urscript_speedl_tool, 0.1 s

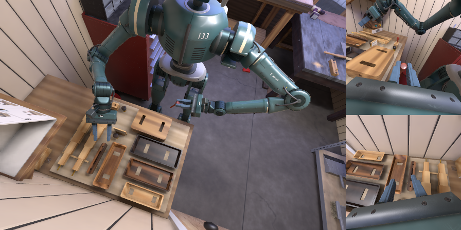R -222 682 198, -5 67 -74, -99 -10 -3, 42. L 115 697 401, -95 23 20, 21 -1 98, 16. Base. Camera 828, 11 90 43, 99 -12 0

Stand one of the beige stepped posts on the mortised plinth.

speedl(in_tool([-0.020, 0.134, 0.173, -0.21, -0.18, 0.49]), a=5) # right
rq_move(158) # right
speedl(in_tool([-0.013, 0.008, -0.044, -0.04, -0.01, 0.09]), a=5) # left
rq_move(255) # left
set_base([0.000, 0.000, 0.00])
